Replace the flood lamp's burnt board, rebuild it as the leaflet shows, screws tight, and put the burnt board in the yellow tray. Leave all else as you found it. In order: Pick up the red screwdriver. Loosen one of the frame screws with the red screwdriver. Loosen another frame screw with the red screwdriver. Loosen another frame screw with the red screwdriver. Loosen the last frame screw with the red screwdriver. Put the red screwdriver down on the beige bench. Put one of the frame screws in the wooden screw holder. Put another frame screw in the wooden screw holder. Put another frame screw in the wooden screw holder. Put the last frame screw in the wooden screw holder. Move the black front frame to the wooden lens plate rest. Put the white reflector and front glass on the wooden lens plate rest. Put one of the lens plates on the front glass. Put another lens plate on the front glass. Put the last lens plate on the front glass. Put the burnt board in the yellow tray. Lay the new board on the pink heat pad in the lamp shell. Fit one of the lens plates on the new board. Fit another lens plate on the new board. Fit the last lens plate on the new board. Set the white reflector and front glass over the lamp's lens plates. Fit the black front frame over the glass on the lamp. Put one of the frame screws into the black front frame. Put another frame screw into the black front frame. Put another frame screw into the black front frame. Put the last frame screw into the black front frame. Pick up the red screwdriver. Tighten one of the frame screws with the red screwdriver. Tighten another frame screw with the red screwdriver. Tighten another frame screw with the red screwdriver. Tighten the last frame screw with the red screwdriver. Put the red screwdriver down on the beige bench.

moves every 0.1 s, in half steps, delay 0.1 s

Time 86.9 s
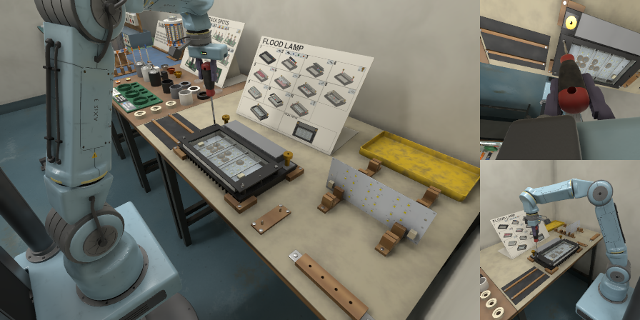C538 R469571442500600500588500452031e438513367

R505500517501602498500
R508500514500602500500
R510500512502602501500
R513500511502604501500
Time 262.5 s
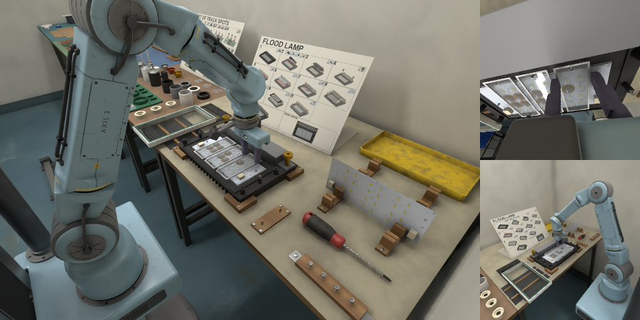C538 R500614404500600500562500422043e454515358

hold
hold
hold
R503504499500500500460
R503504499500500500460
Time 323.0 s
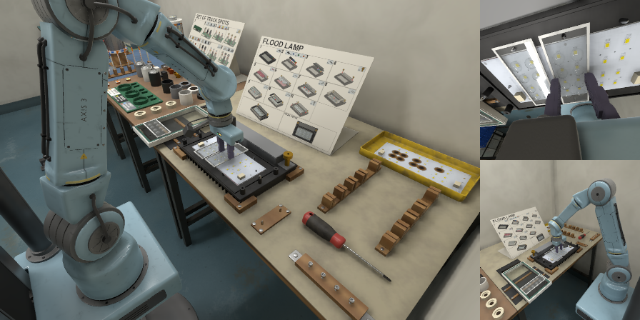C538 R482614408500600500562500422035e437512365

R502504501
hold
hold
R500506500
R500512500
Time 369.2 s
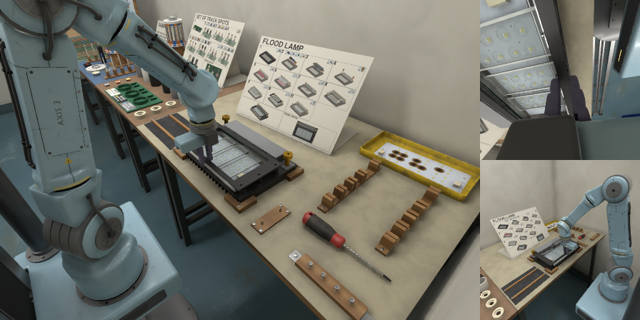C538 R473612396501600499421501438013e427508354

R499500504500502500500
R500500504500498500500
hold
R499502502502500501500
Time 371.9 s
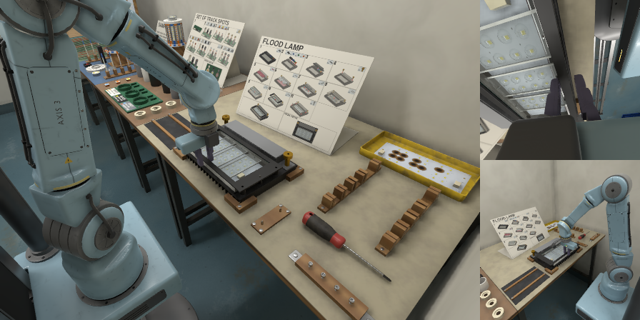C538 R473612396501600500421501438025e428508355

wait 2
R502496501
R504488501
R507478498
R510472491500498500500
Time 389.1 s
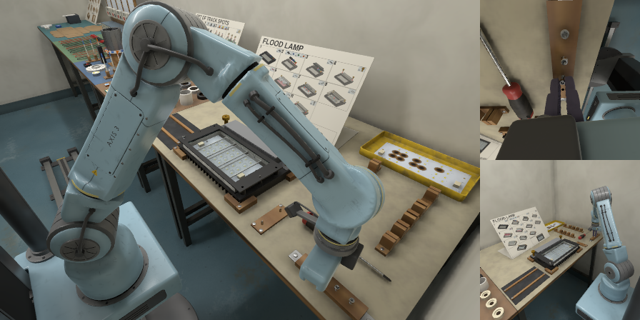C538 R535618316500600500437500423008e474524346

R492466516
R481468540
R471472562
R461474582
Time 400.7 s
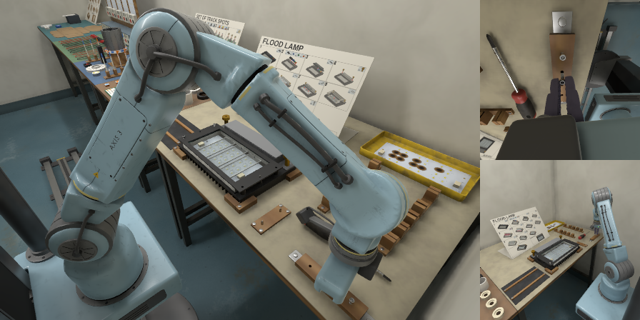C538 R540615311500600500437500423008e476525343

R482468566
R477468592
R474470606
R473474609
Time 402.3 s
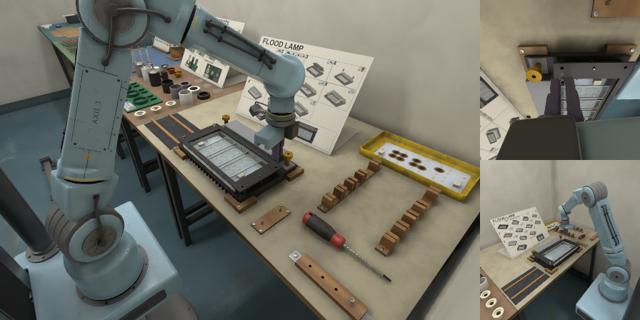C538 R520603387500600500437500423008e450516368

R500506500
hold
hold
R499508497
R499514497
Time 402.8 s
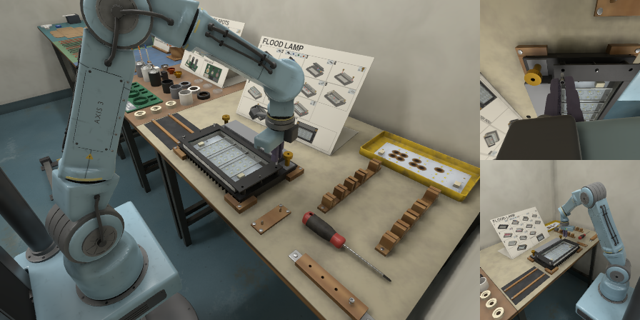C538 R520605387500600500437500423008e450517369

R501516498
R500514500
R500512500
R500508500
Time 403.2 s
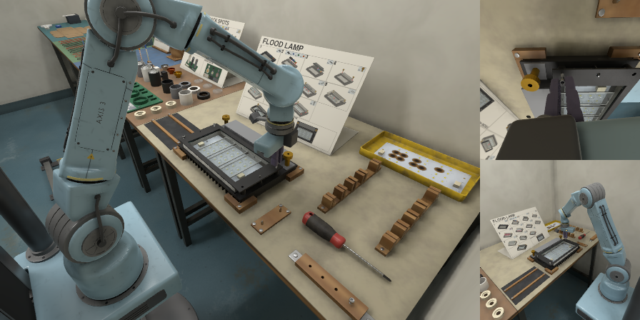C538 R520608387500600500437500423008e451517369

R500504500
hold
hold
R500506500
R500510500
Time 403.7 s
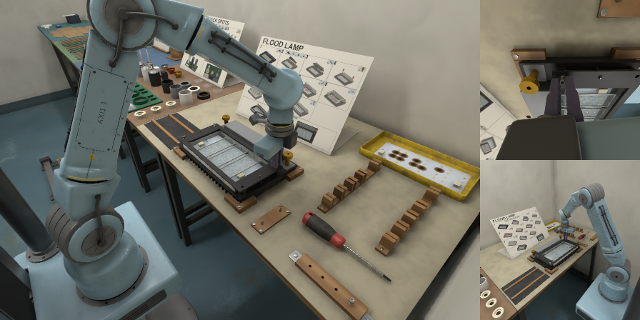C538 R520609387500600500437500423008e452518370

R500508500
R500502500500500500510
R500500500500500500507
hold
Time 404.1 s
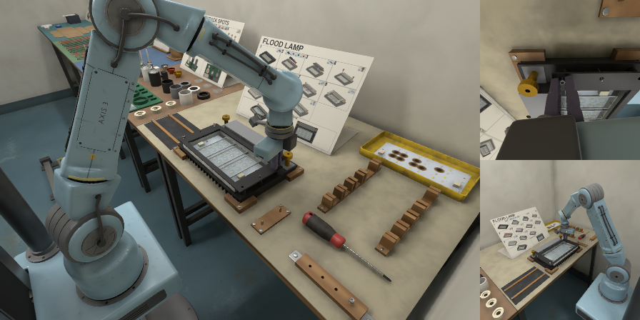C538 R520611387500600500437500423008e452518370

hold
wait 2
R503494499
R503486497
R507480481
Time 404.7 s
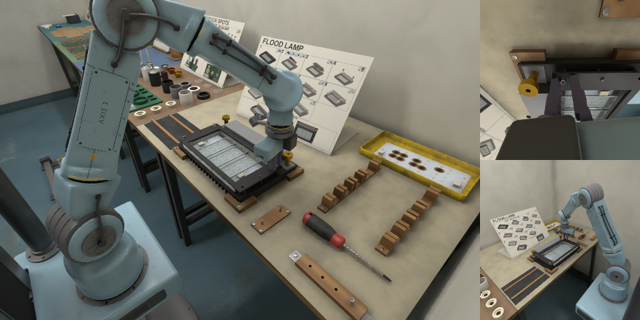C538 R520610387500600500437500423015e452518370

R513482460
R520486433
R526490412
R529494398
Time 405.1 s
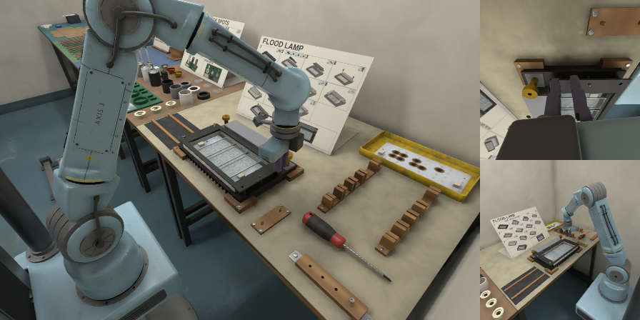C538 R523606378500600500437500422015e453517366

R530498396
R531500392
R534504391
R532506397
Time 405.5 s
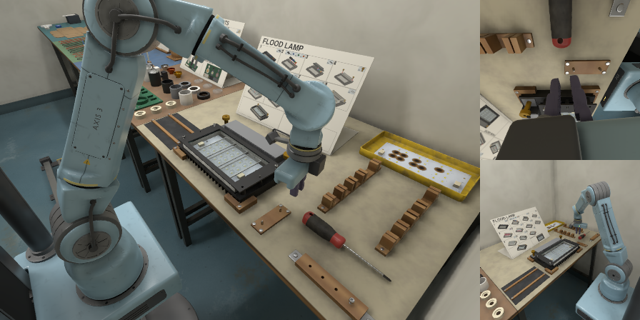C538 R530606355500600500437500422015e458517358

R530508394
R531508392
R532512395
R530514396
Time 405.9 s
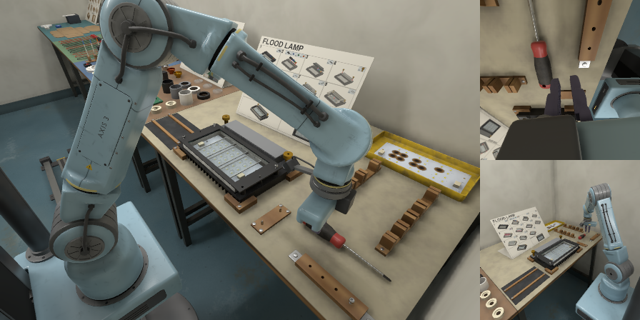C538 R537607332500600500437500422015e467520351

R528518400
R525522415
R520524433
R513522460
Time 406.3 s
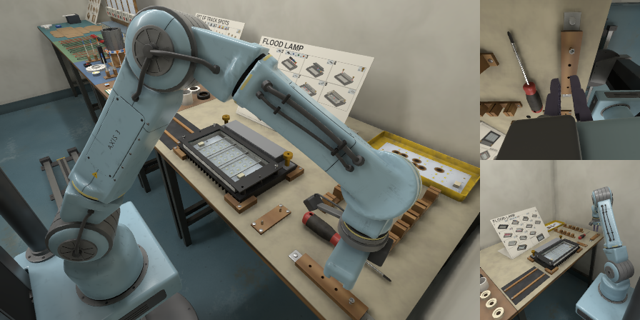C538 R543611311500600500437500423015e477525342

R504518482
R501512496
hold
hold
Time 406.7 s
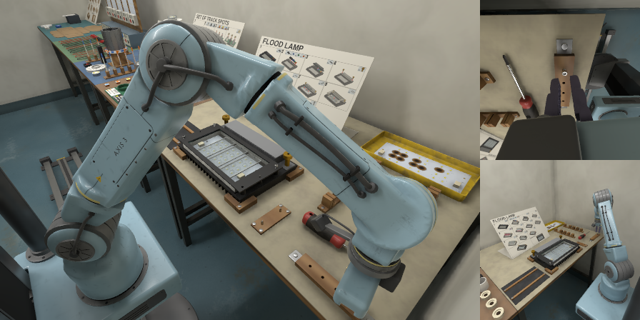C538 R545615305500600500437500423015e481528339

hold
R499512497
R497524497
R497524497
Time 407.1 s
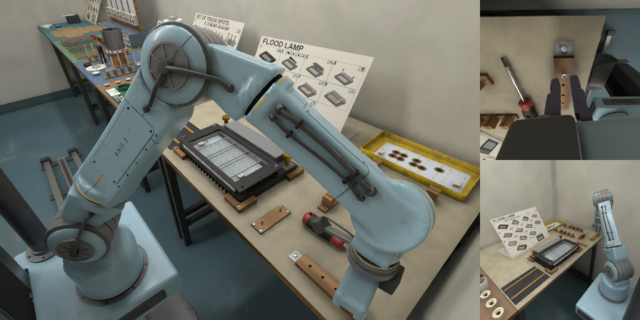C538 R545617305500600500437500423015e481528339

R499518497
R498510499
hold
hold
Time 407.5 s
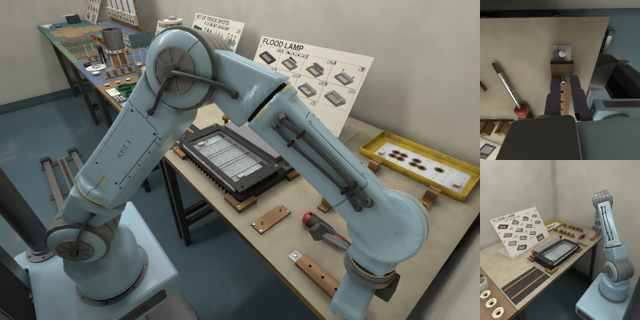C538 R544620304500600500437500423015e482530338

R500500500500500500485
hold
hold
hold
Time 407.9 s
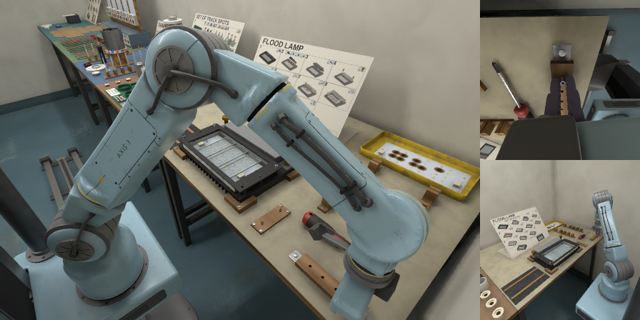C538 R544620304500600500437500423009e482530338

hold
hold
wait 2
R500486500
R500472500
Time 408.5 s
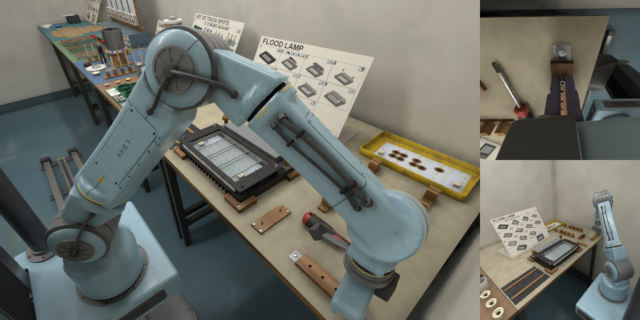C538 R544620304500600500437500423008e482530338

R496466505
R491466514
R477464534
R460466556
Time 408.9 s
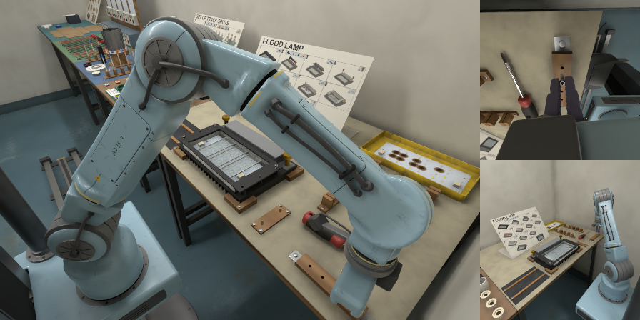C538 R543613306500600500437500423008e479527339

R445470576
R436472587
R434474593
R434476593
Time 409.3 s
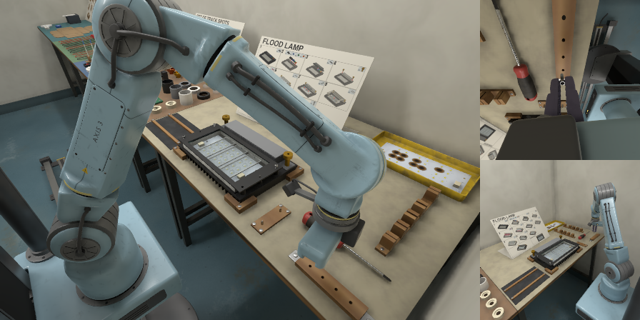C538 R532607322501600500437500423008e464518346

R431480594
R430482598
R431486596
R433488595
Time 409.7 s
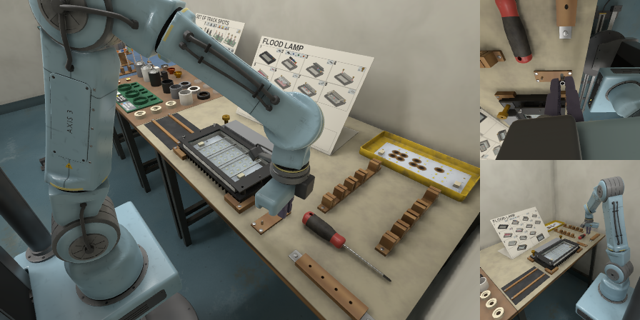C538 R517602342501600500437500423008e446511349

R433492595
R437498590
R451506569
R466514545
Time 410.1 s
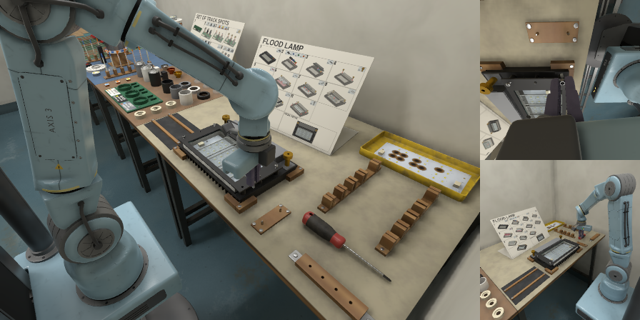C538 R502600362500600499437500423008e434508347

R483520524
R495522509
R499516502
hold
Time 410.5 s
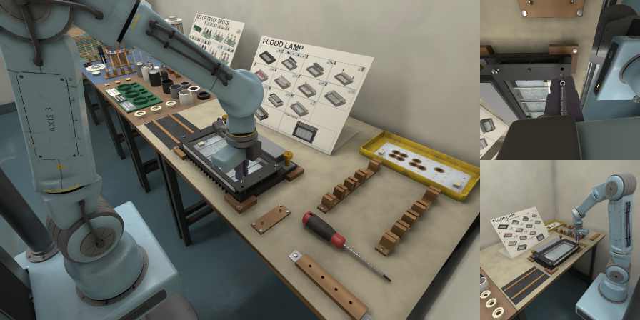C538 R497604369500600500437500423008e433508348

hold
R501508498
R501514498
R501516498
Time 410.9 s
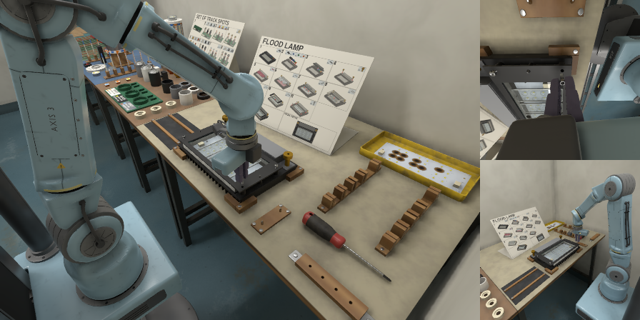C538 R497606369500600500437500422008e434508349

R500514500
R500512500
R500508500
R500504500
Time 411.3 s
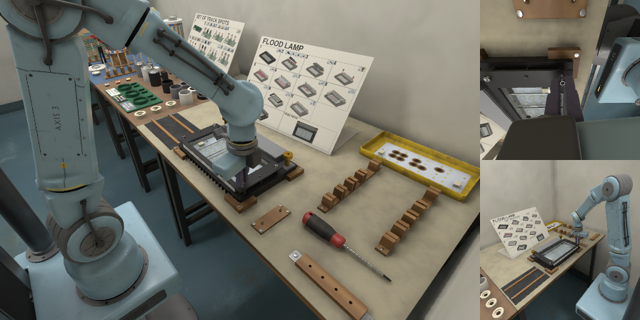C538 R497609369500600500437500422008e436508350

hold
hold
R500506500
R500510500
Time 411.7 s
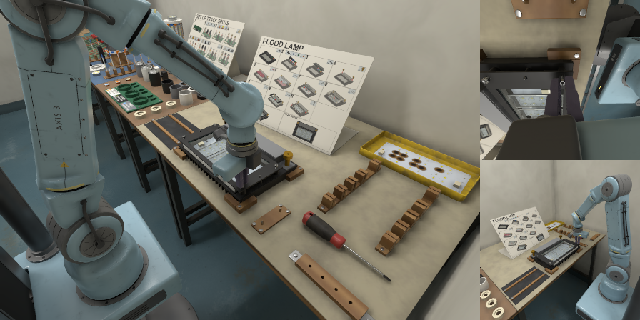C538 R497609369500600500437500422008e436508350

R500508500
R500502500500502500510
R500500500500502500507
hold
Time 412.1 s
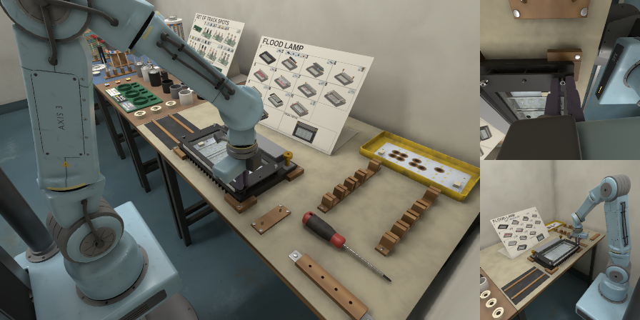C538 R497611369500600500436500423012e437509351

hold
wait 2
R500492500500498500500
R503484499502492501500
R510480495504474506500
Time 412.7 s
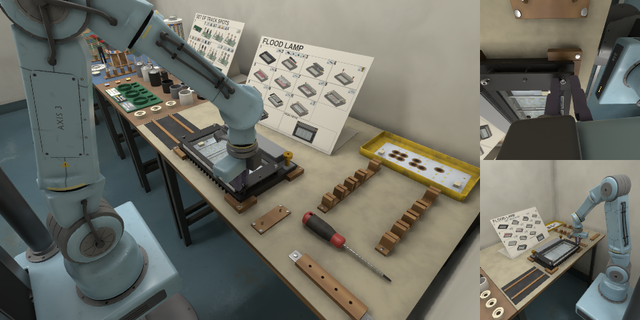C538 R497610369500600500437500422015e436508351

R516480491505454510500
R518486485505440515500
R519492483506434519500
R522496480503428520531
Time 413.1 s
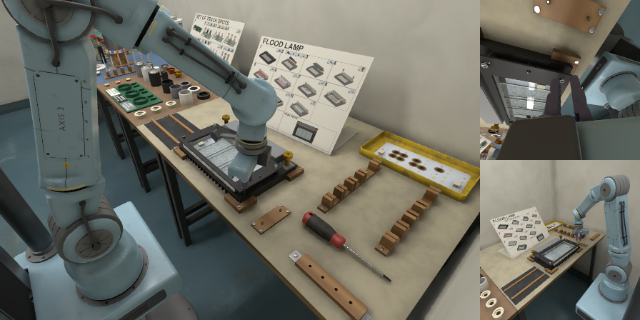C538 R501606366491600502469499405015e439509350

R523498479501422520500
R526498475498416523500e547520524
R529500474495412524500
R529500472492410523500
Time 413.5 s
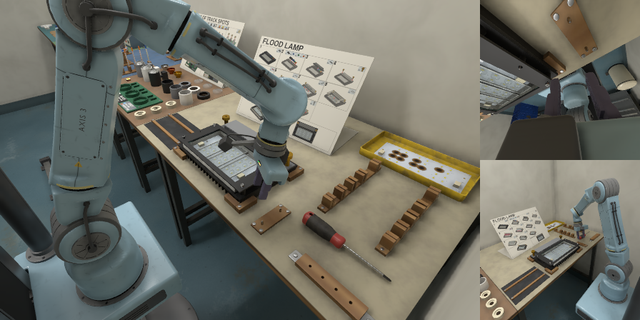C538 R506605361476597492529499404043e449513354

R531502469486410520500
R532504471483410517500
R534504470480408514500
R537506469479410511500
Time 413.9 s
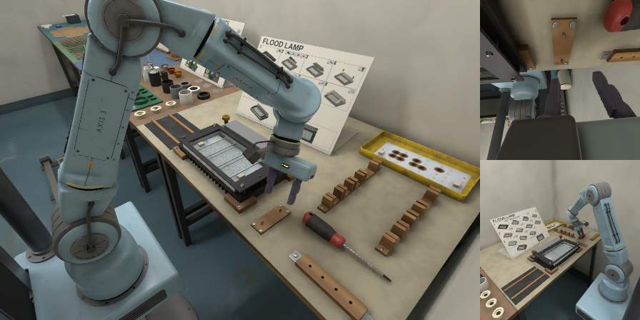C538 R513606355477591464584500445046e457517358

R540508472476410508500
R542510473476410502500
R541512475475408497500
R542514477476408495500
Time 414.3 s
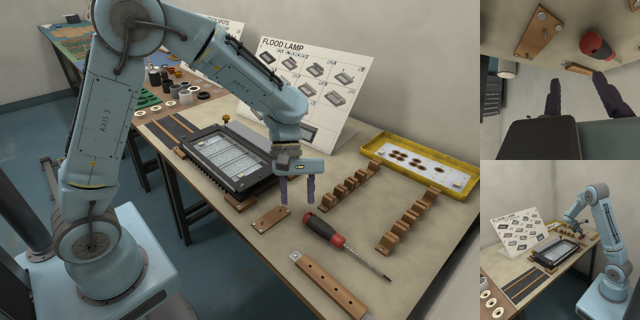C538 R523608348507581442599500512046e457517360

R539518482481420493500
R530522488486432491500
R517524494492456493500
R507520498497478497500
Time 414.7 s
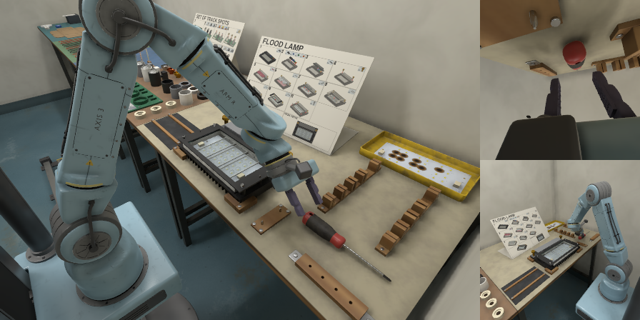C538 R530612345543572445578501563046e454516360

R503512499499492497500
hold
hold
hold
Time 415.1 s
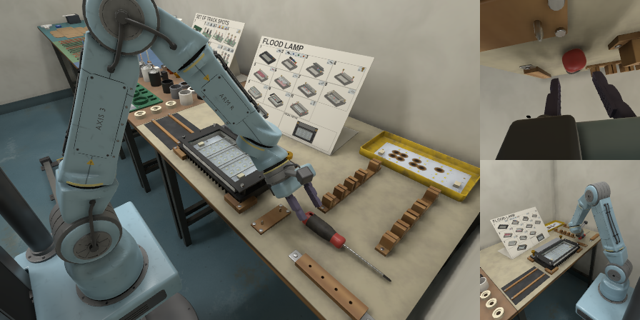C538 R531614344548570447574500567046e455516361

hold
R507510494
R515522488500502500500
R523534483500504500500
R526538482500504500500
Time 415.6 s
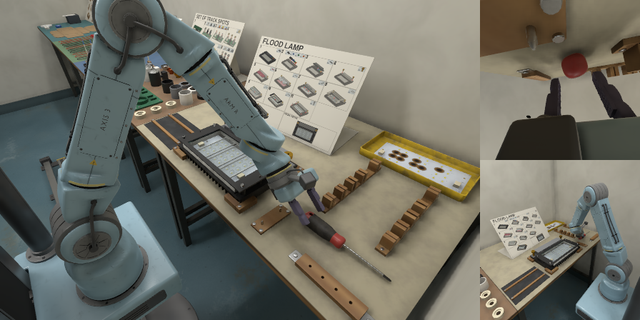C538 R533617343547570447575500566046e457518362

R523528485
R515514495
R507504498
hold
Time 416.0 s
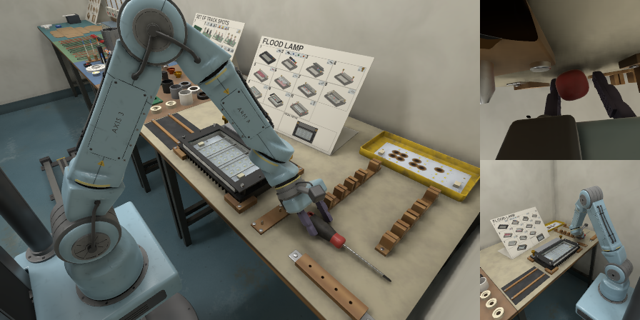C538 R537622340546570446576500565046e464522364

hold
R500500500500500500460
R500500500500500500460
R500500500500500500460
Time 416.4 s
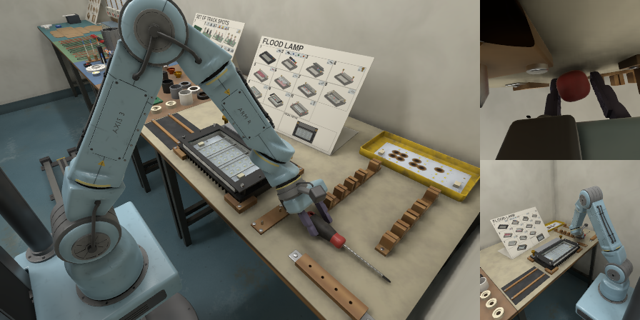C538 R537622340546570446576500565037e465522364

R500500500500500500466
hold
hold
hold
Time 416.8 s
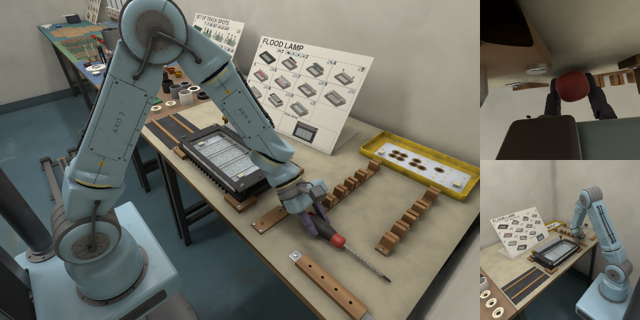C538 R537622340546570446576500565033e465522364

hold
R500488500
R500472500502502501500
R498450499504504501500
R498430499507506505500
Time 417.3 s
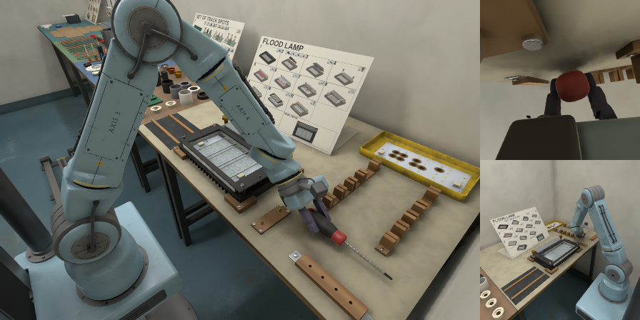C538 R537618340545571446576500565033e463521363

R494414498513514511500e459466442
R491404495522522516500e461470437
R487410495533530521500
R485424499542536524500
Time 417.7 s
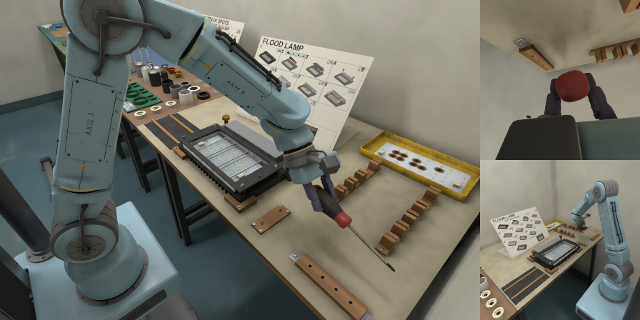C538 R536599340532581451584500555033e454514352

R487438501547538524500
R487452501548538520500
R489462502549540516500
R489468500551540512500
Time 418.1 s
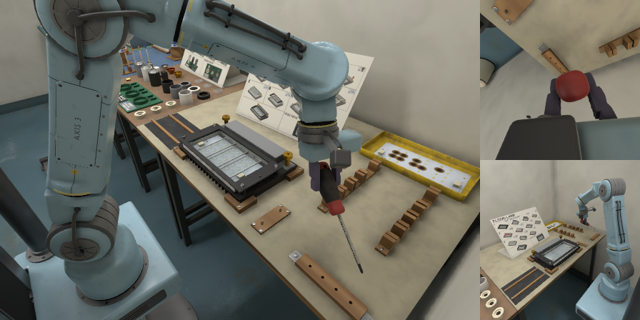C538 R533586340507597478596500529033e452512344

R491474501552540509500
R492476499552540504500
R494482500551542500500
R494484500552542498500
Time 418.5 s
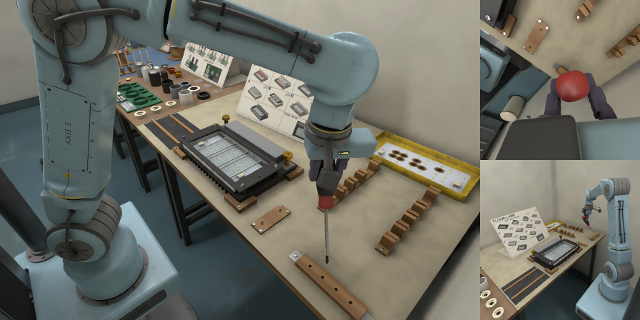C538 R531580341501599517600499499033e452512338

R496488500551540493500
R498490499551540489500
R499492497548538486500
R499496497549540482500
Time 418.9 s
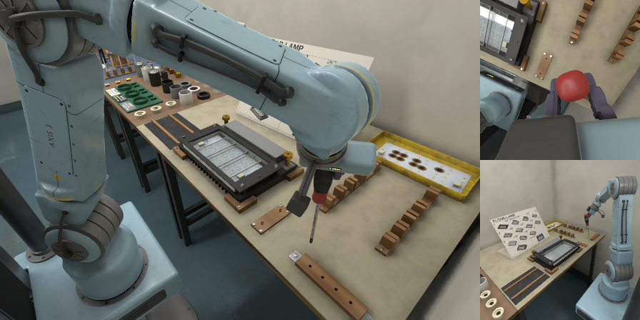C538 R530577341517585550595499469033e447510333

R498502495546540479500
R498508495545538476500
R500522494536532477500
R500534494526526482500
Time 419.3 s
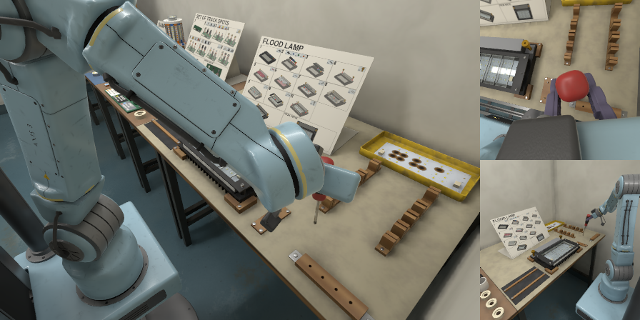C538 R530578340546559567583499444033e440509331

R499532497514514490500
R498524499
R500518500
R500514500
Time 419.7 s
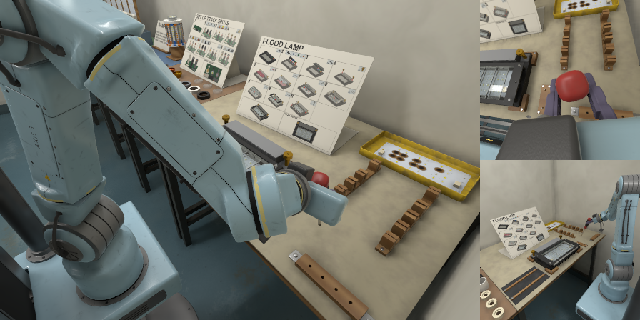C538 R530585340555550567577500437033e442509329

R500508500
hold
hold
R500502500
hold
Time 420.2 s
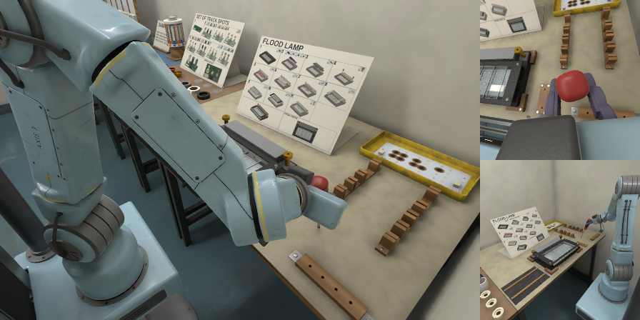C538 R530586339555550567577500437033e444509329

R500502500
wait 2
R502504501493502506500
R500506500484502513500
R499508497475500521500
